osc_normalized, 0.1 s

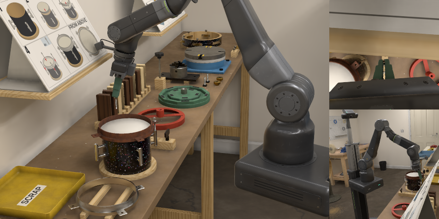R 636 119 1025, 22 13 -97, 52 -86 0, 4. Base. Camera -594 1350 1618, 60 -72 -36, -78 -63 -3

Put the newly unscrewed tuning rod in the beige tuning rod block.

[-0.002, -0.002, -0.114, 0.001, -0.001, -0.063, 0.99, 0.000, 0.000, 0.000]
